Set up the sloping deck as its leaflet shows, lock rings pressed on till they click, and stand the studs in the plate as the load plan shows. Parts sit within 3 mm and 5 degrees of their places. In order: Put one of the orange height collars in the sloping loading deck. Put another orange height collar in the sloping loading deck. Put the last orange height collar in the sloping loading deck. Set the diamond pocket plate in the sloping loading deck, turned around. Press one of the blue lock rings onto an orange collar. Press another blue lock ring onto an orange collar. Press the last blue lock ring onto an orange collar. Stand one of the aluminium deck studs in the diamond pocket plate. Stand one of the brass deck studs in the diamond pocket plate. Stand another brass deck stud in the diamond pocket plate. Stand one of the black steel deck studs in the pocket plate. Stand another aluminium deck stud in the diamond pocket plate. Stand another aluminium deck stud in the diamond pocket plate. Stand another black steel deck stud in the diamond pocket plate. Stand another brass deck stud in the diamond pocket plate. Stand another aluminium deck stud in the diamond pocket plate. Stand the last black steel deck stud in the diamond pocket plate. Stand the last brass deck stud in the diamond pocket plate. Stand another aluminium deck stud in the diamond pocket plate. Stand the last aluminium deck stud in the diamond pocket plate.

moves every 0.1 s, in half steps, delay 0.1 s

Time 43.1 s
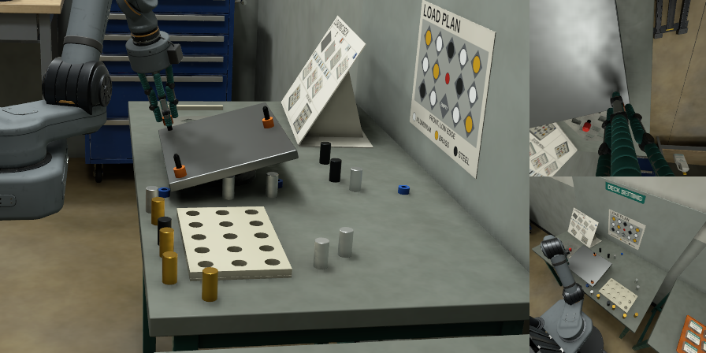C519 R450638752521595524428531438028e424535688

R503510500
hold
hold
R500500500500500500514
R500500500500500500511
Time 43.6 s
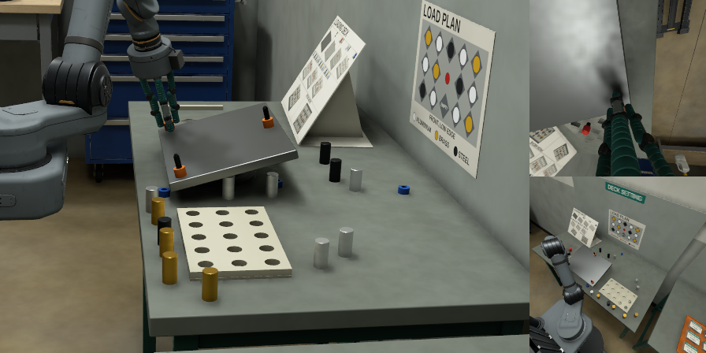C519 R451640753521595524428532438028e425536690

hold
hold
hold
hold
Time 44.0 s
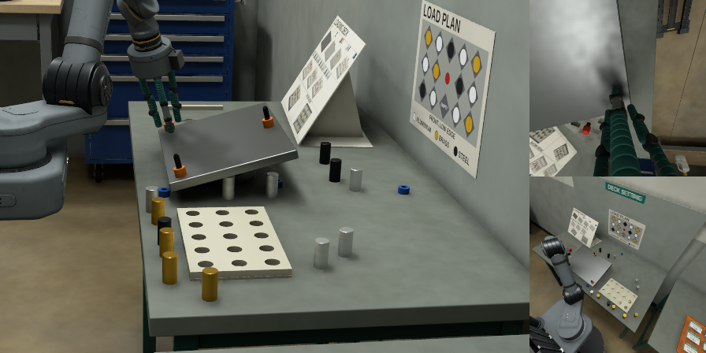C519 R451640753521595524428532438039e425536690

R492468491
R487434482499500499540
R482424471496498498540
R483434467489494499540
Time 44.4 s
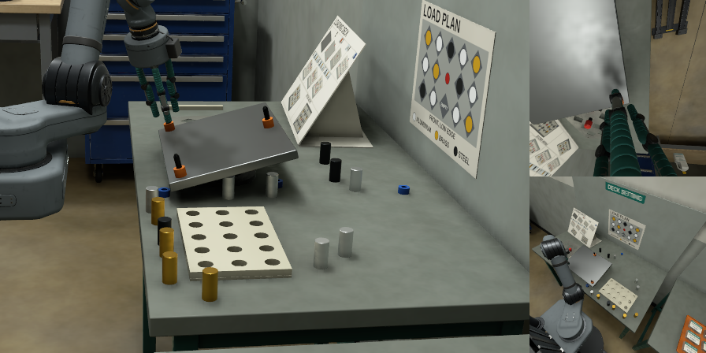C519 R449632750521595524429532438041e423533685

R489462470480488499540
R496488474472482499500
R498504474468478497500
R498508472468478497500
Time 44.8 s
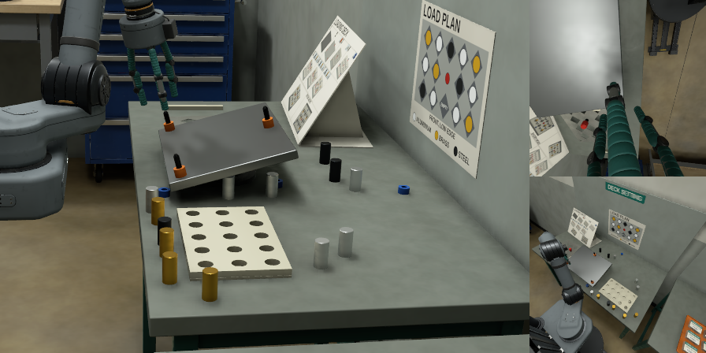C519 R447625743520597511436522426074e421531681

R499510469468480497500
R499510469468480497500
R499510469468478497500
R499510469468478497500
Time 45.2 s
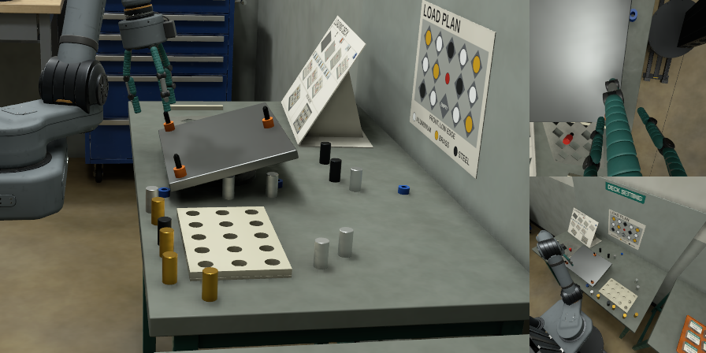C519 R446627737522597491449504414084e421534689

R499510469468480497500
R500508470468480497500
R500508470468478497500
R500508470468480497500
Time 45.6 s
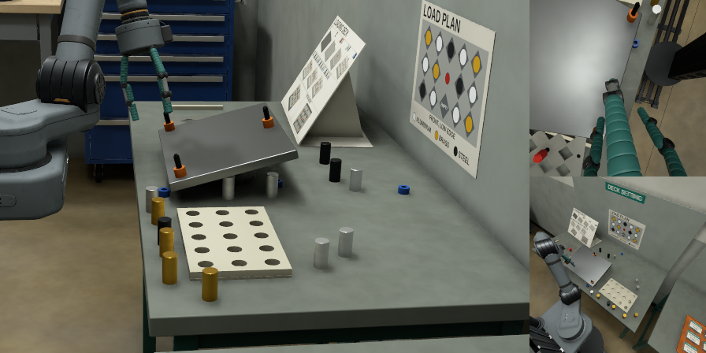C519 R446629730526593473463483408084e419538697

R499508469468480497500
R499510469468478497500
R500508470469478496500
R498508472469478496500
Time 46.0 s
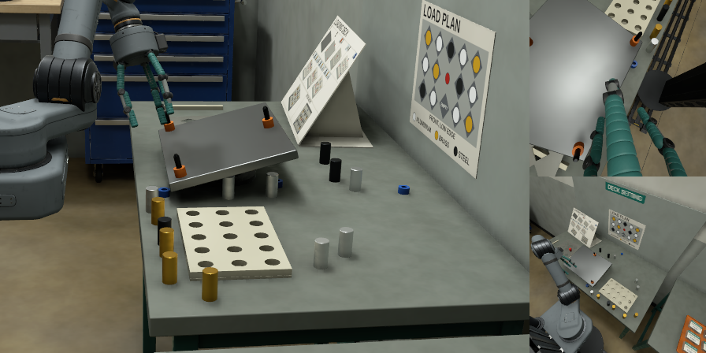C519 R446630724534583456478462410084e416542704

R498508472468480497500
R500508470468480497500
R500506470468480497500
R500506470468478497500
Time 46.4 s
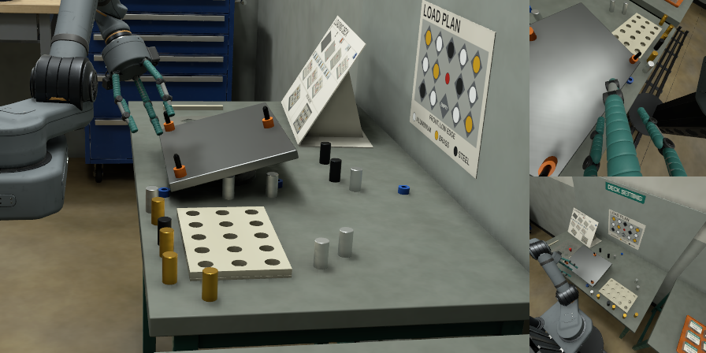C519 R446632717543571444490442419084e412547710

R498506472468478497500
R500508473468480497500
R500508473469480499500
R498506472469478499500
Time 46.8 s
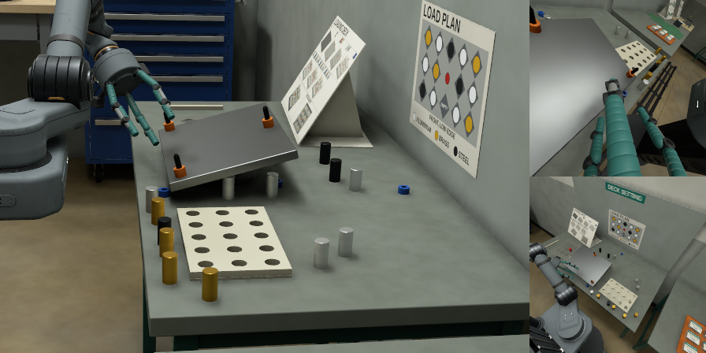C519 R446634711554555436501424435084e407552716

R498506472470478497500
R500506473469478496500
R500506473468480497500
R500508473469480499500
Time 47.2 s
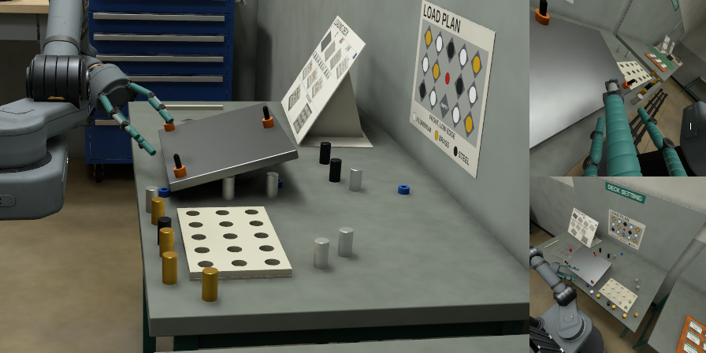C519 R446635705565539435508411455084e401558720

R500508473469480499500
R501508475470480497500
R507512475477484499500
R512520475484490501500
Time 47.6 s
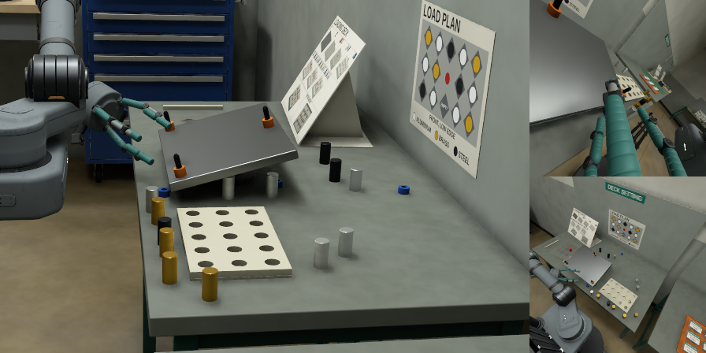C519 R446637700575523439511403477084e394565724

R518524475492496500500
R519526482
R513516491
hold
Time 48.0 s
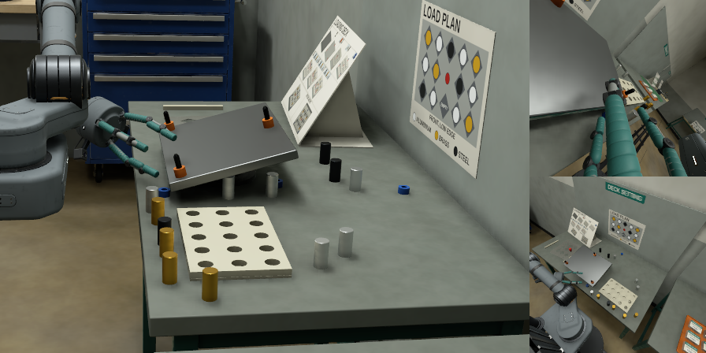C519 R450642695578519440511402483084e394571726

hold
hold
R500500500
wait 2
R512508489
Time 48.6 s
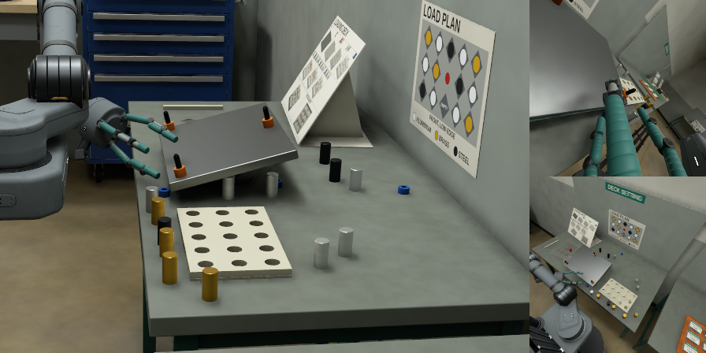C519 R450642695577520440512402483084e395571726

R525516480
R532516476500500503500
R531512477
R531508477
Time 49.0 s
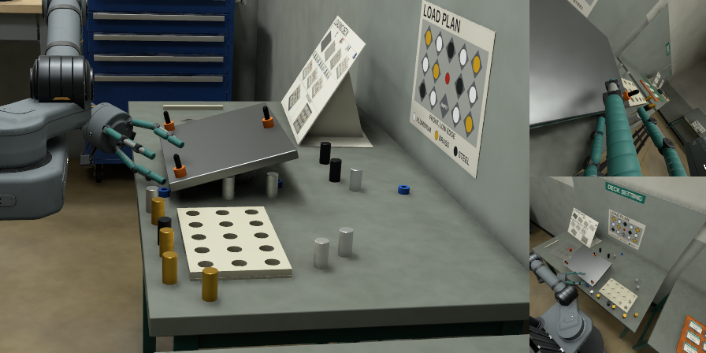C519 R454644692577520440512402483084e398572726

R531508477
R521506481
R509504483
R495500483
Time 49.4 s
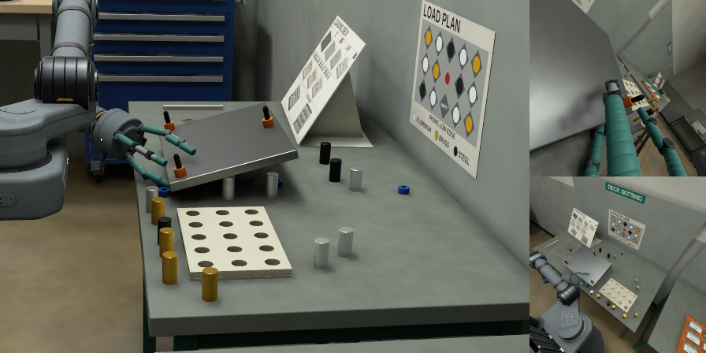C519 R460646687577521440513402483084e403573725

R488500481
R483498478499500499500
R479500474499502499500
R479500474
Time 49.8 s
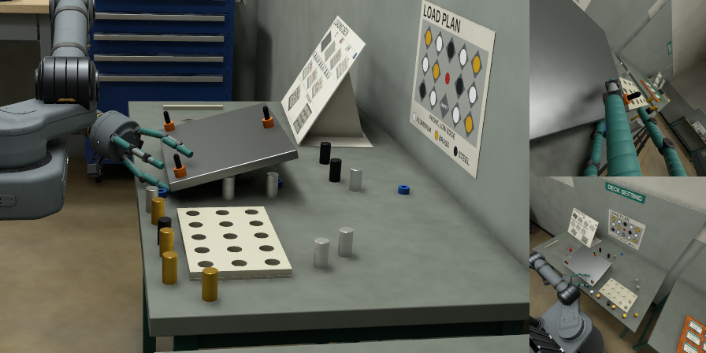C519 R458646683578520440512402483084e400573725

R480498481499502499500
R474494502
R465490524
R454488536
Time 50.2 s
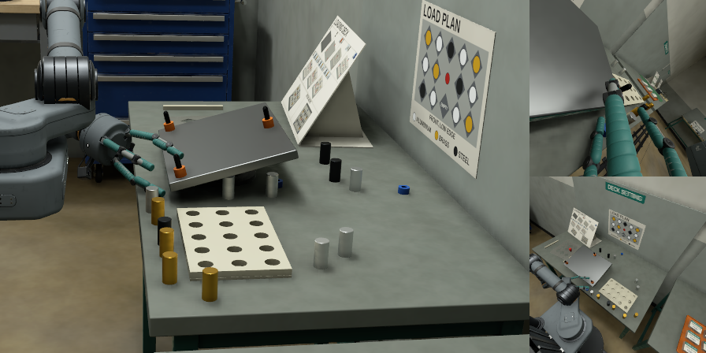C519 R453645680577519439511402484084e395574725

R452486539
R453486537
R459488532
R476494519
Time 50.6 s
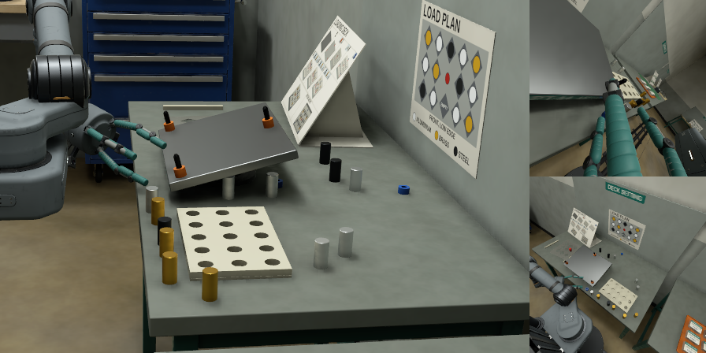C519 R443643688577519439512402484084e388571725

hold
hold
hold
hold
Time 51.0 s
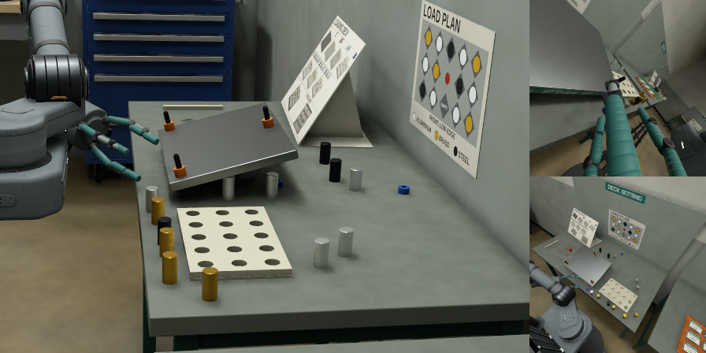C519 R440642690577519439512402484084e386571725

R481474515
R466450528503500500540
R474450521511506506540
R494464505516512512540
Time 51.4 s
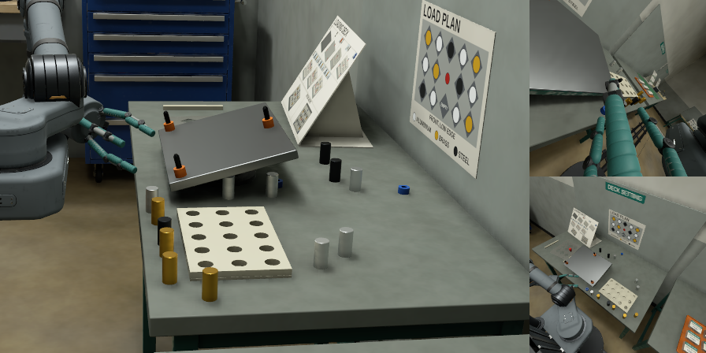C519 R437637693577520439512402483085e384566723

R509480495522516518537
R510490491525520518500
R510494488526520520500
R515498487526520520500
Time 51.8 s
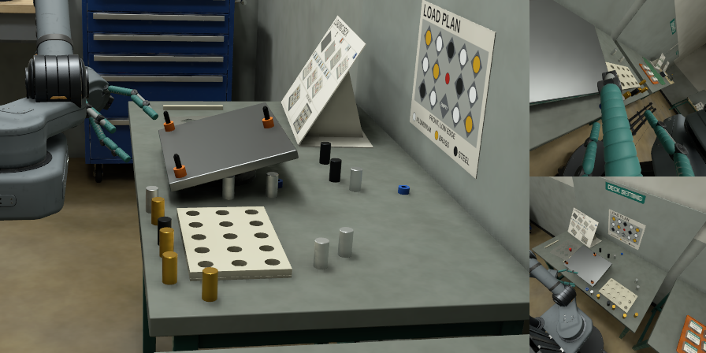C519 R437631693566538436520408466116e393552714

R521500484526520520500
R522500483526520520500
R525500480525520521500
R526502479526520522500
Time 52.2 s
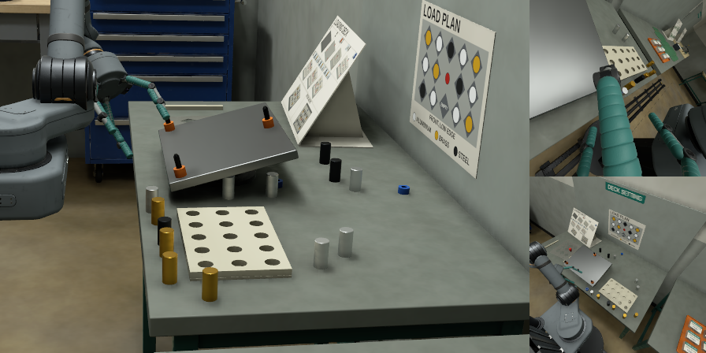C519 R440631689549560437527421445128e407540701

R528502480527520521500
R526500481526520520500
R525500480526520520500
R526502479526520520500
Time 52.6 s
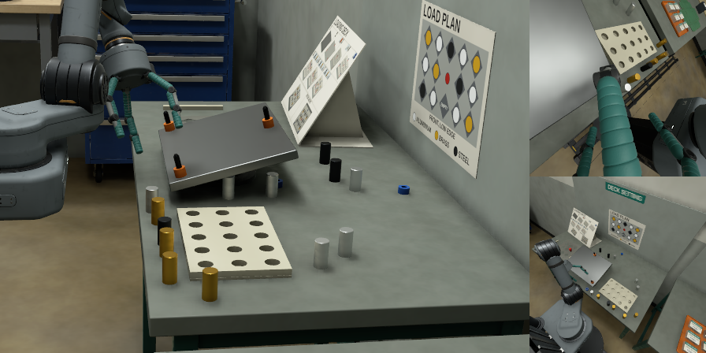C519 R446632685530578445529438427128e419533685

R526502479527520521500
R528500480527520521500
R528500480527518521500
R526500481526520520500
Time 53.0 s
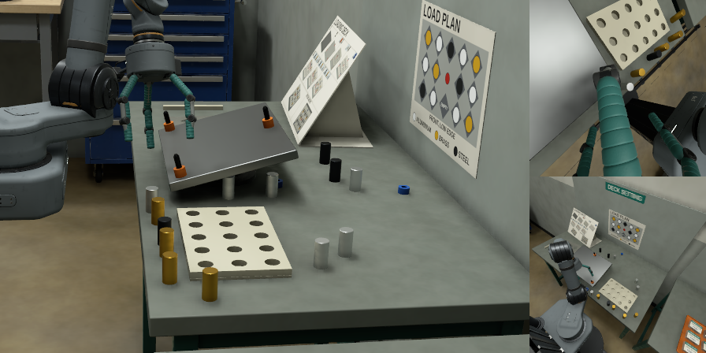C519 R452632681510591460525458413128e428529668

R525500480526520520500
R528498480527520521500
R528498480527520521500
R528500480527520521500
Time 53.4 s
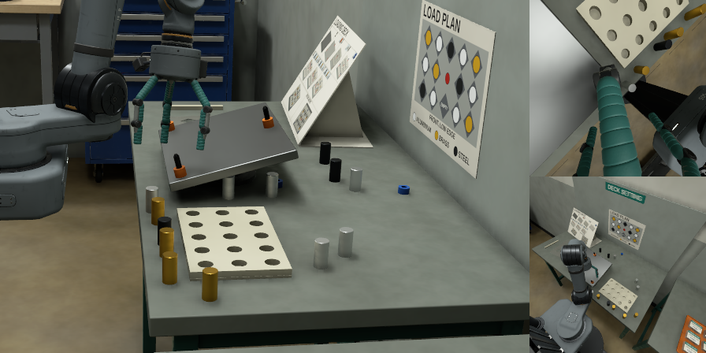C519 R457632677491597478517480403128e435527655

R526500481527520521500
R526498481527520521500
R526498481526520520500
R526498481526520520500
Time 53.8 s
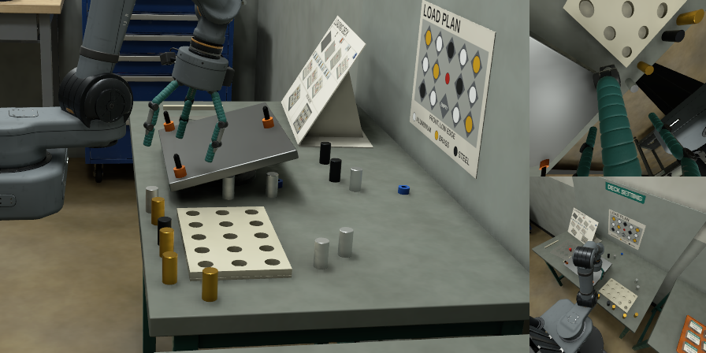C519 R463631673474597501504502400128e443528644

R526498481526520522500
R528498480527520521500
R528498480527520521500
R526498481526520520500
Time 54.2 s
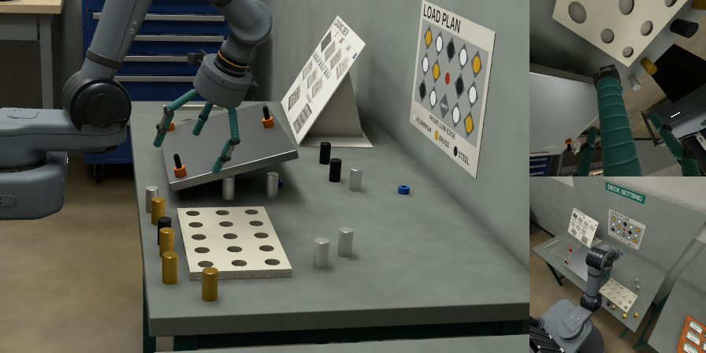C519 R469631669461589524488521403128e454530636

R526498481526520520500
R526498481527520521500
R526496481527520521500
R529496482526520520500
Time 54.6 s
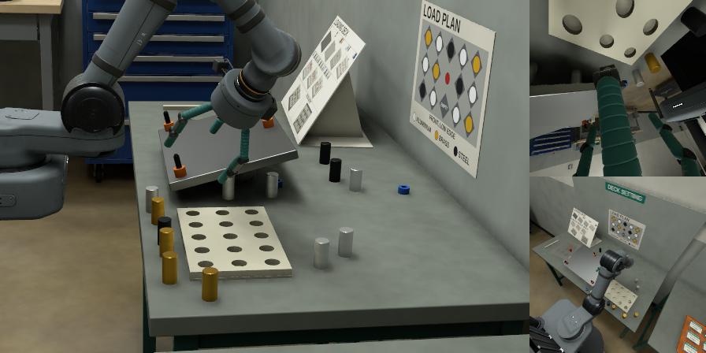C519 R475630665454575547470536412128e466536625

R528496483526520520500
R528496483527520521500
R528496480527520521500
R528496480527520521500
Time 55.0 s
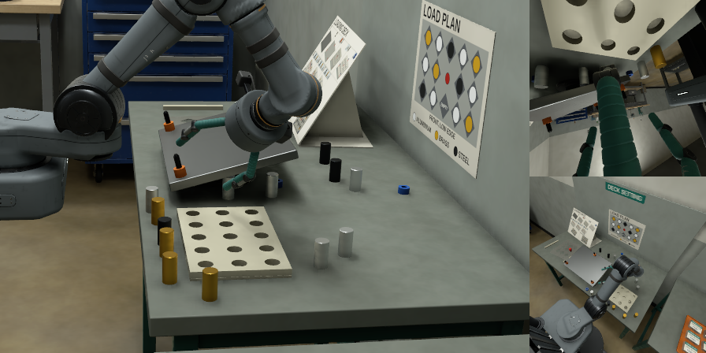C519 R481629661452556567451547426128e478545614

R529494482527520521500
R531494483526520520500
R529496482526520520500
R528498483526520520500
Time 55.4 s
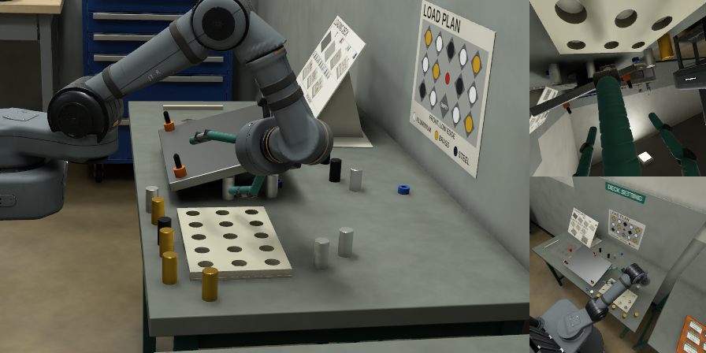C519 R488628657456534583435551444128e487556602

R520504492522518518500
R513512505516514515500
R501518518
R495522524
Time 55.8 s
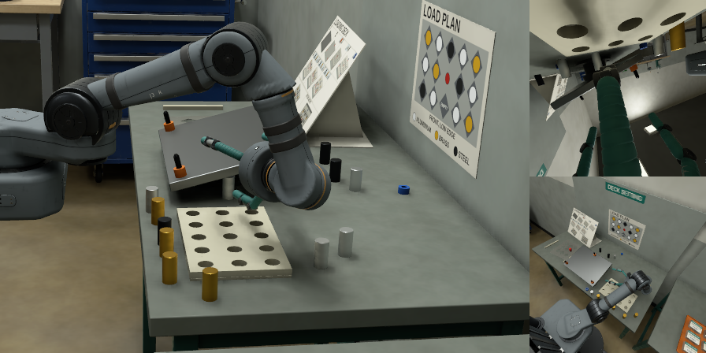C519 R493629655463514592422549462128e492568595

R492514518500500500500
hold
hold
hold
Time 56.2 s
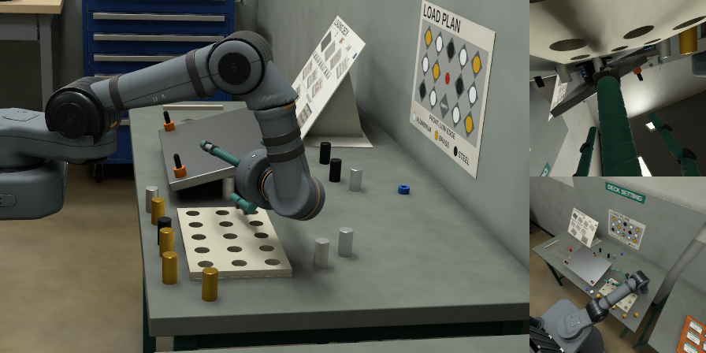C519 R492631659464512593421549463128e493571597

hold
R493504520
R487508539
R484508550
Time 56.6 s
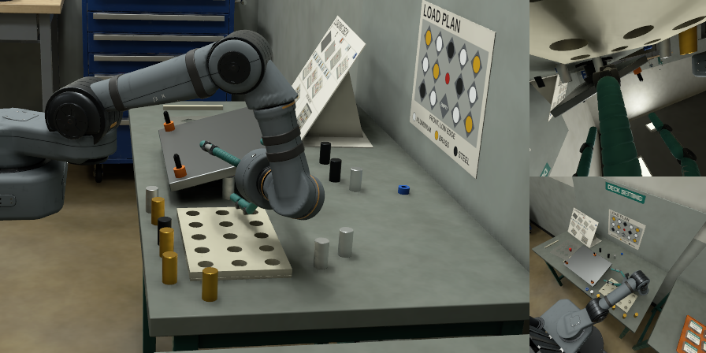C519 R491632660464512593421549463128e493570597

R484508547
R484508545500500497500
R484508545
R484508545
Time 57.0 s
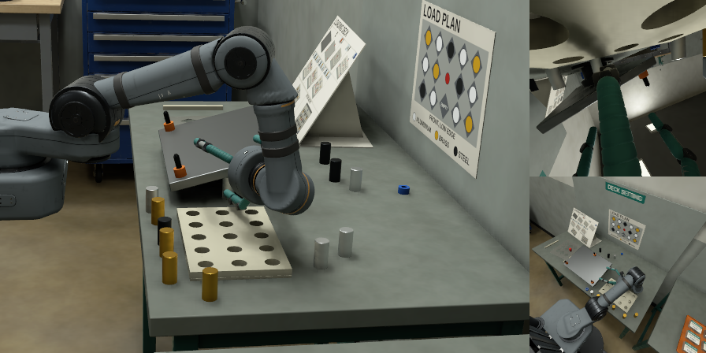C519 R488634670464512593421550463128e495570605

R484506542
R485506540
R484504539
R484504539
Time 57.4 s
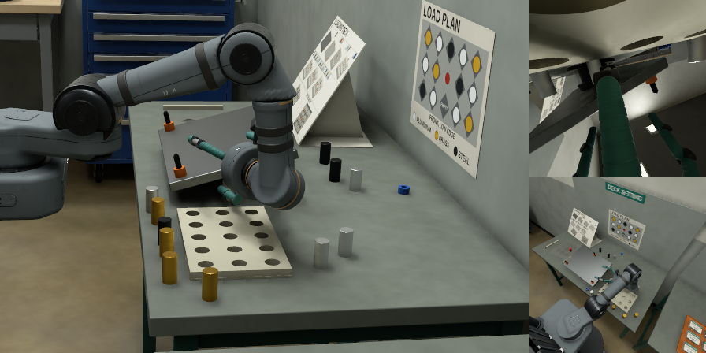C519 R485635679464512593422550463128e496570613

R487504536
R494504529
R500504521
R509502516
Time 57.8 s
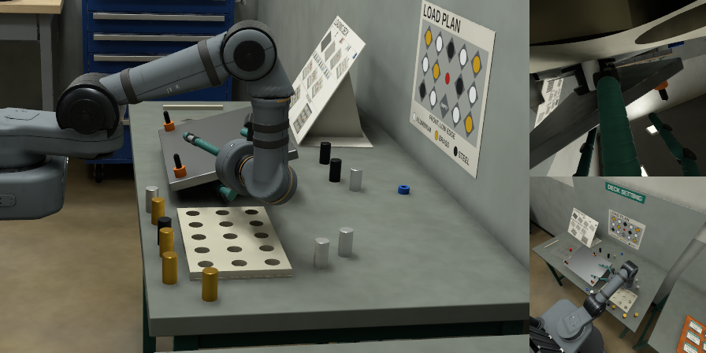C519 R482636687464512593422550463128e497570619

R516500512
R521500511
R522500512
R522500512500500500500
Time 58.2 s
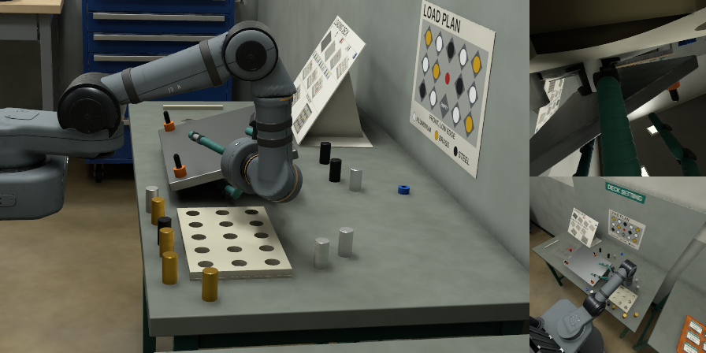C519 R485636690464512592422550463128e497571622

R523500514
R528502515500504500500
R530500518500508500500
R534500520500510500500
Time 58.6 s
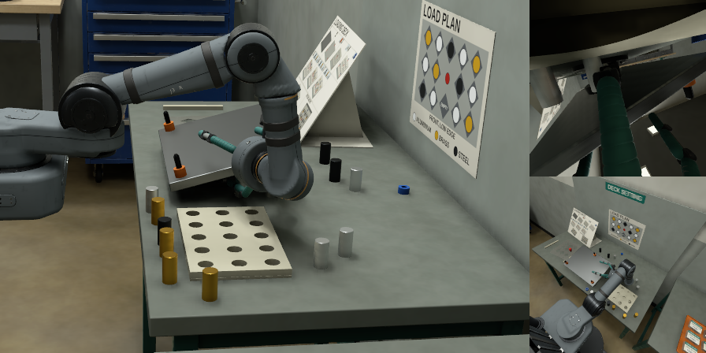C519 R490636693464512593422550463128e498572624

R537500523500512500500
R537500523500514500500
R537500520499516499500
R537500520499518499500
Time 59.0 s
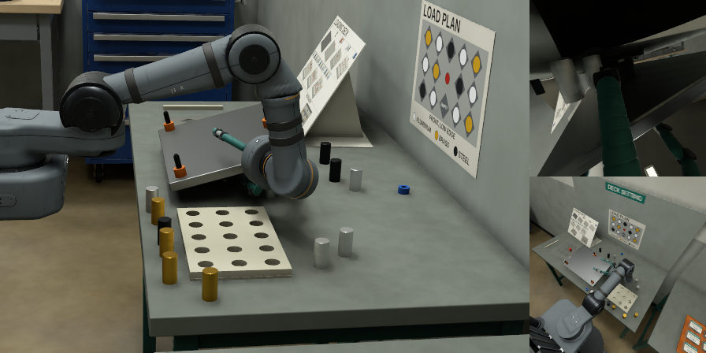C519 R498636698472512595419550470128e498573627

R539502519500518500500
R540502517500516500500
R542500513500514500500
R542500510500512500500
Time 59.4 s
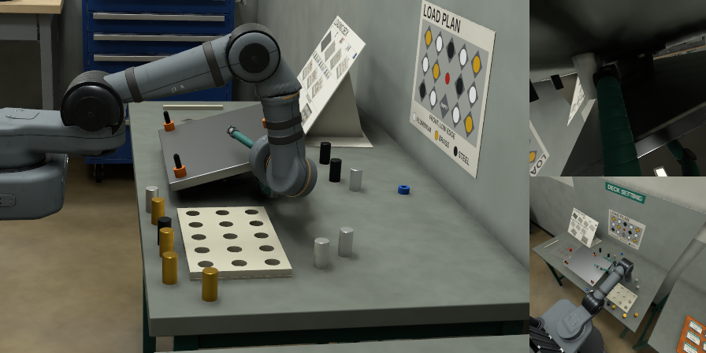C519 R506636701483512598416550479128e498573628

R543500509500512500500
R542500508499512499500
R542500508499512499500
R541500506500510500500
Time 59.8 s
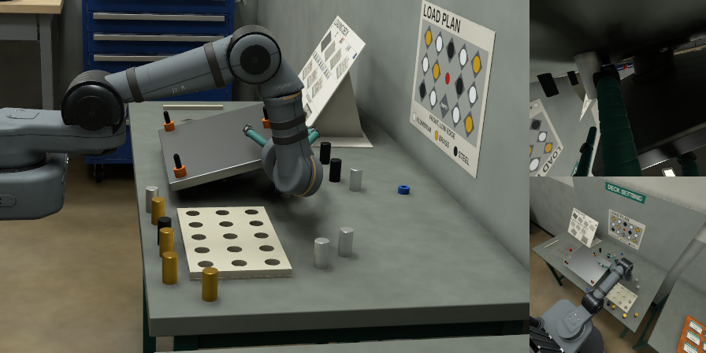C519 R515636703492512599414550487128e498574629

R541502503500508500500
R542502502500508500500
R542500502500508500500
R544500501499508499500
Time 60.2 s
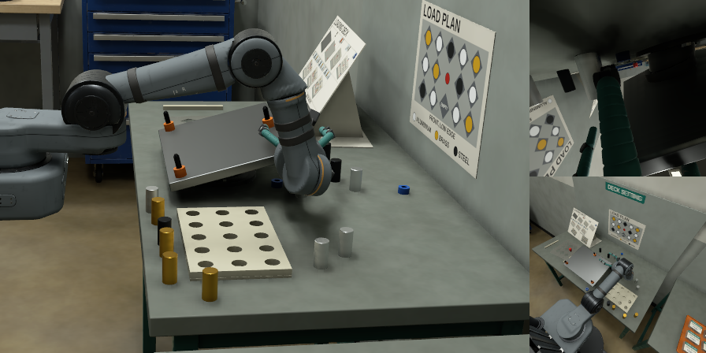C519 R524636704497512599414550492128e499576630

R544500501499508499500
R543500499500508500500
R541502500500508500500
R541502500
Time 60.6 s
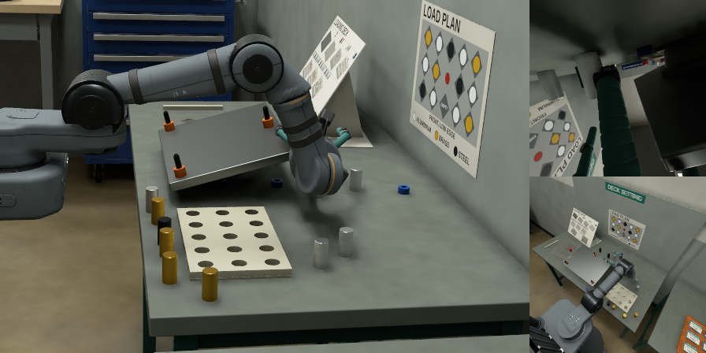C519 R533636704502512599413550496128e500578630

R536500497500506500500
R519498480
R502494460
R494492443
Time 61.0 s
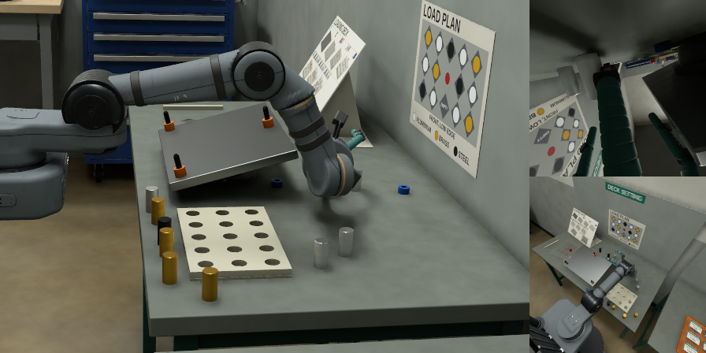C519 R540636703505512599413549499128e500581629

R493492436
R496492436
R497492443
R497496467
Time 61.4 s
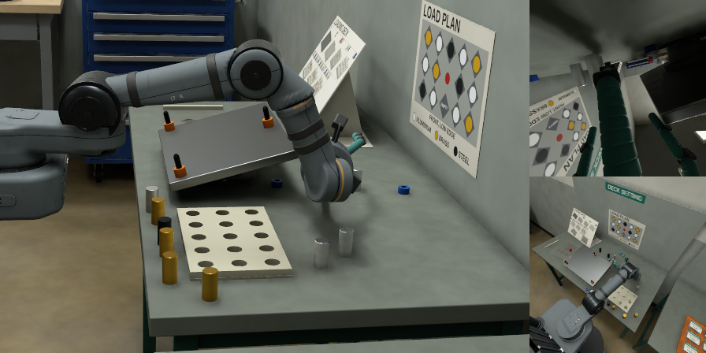C519 R539634690507512599413550500128e500578619

hold
hold
hold
hold
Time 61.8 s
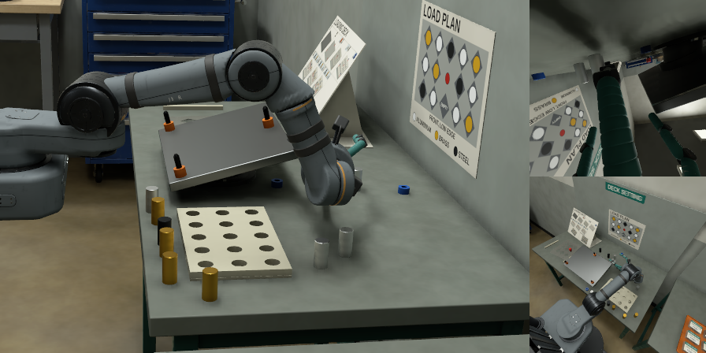C519 R538634686506512599413550499128e500578616

R493484469
R483470443499498499460
R471478432497486494460
R459498443496472490460
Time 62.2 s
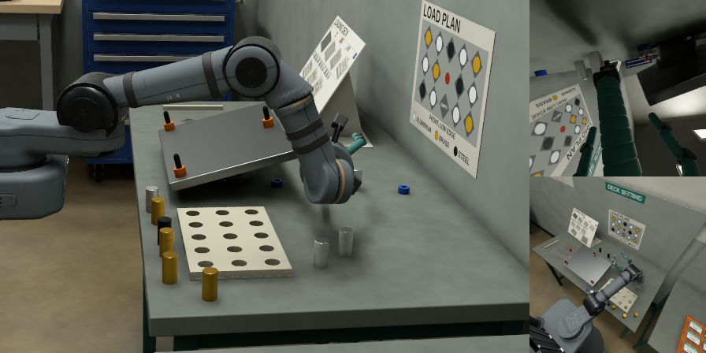C519 R537631680506513599413550499128e498575612

R448520452495464488460
R441530456495464488460
R442538466493466490460
R448540482495470491460
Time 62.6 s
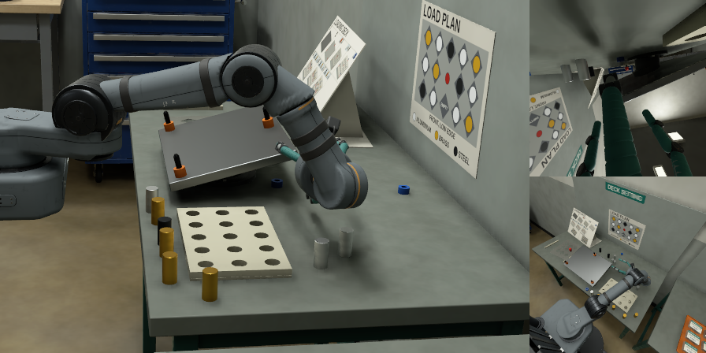C519 R526633669485517597420556478100e498578605

R460544509497480494460
R470546527499492499460
R482540533500498500460
R490530528500500500460
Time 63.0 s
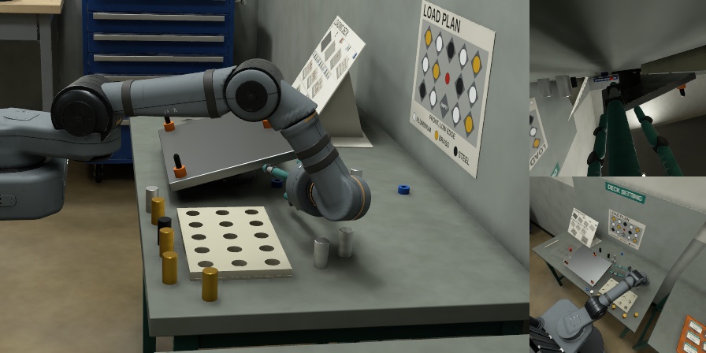C519 R518643670472521594427559465064e500584606

R494518517499500499460
R498504507499500499462
hold
R501500499
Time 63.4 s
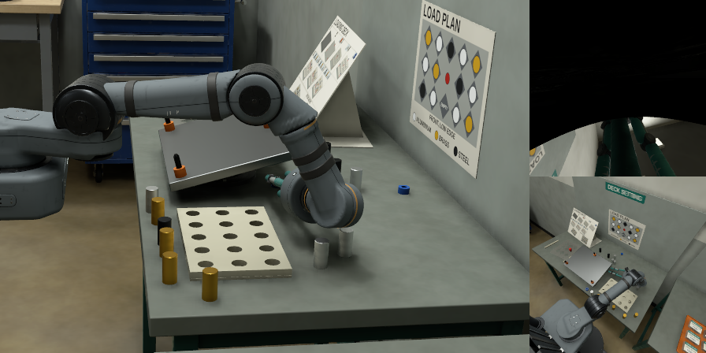C519 R516647674472521594427559465028e501586609

hold
hold
hold
R496504520
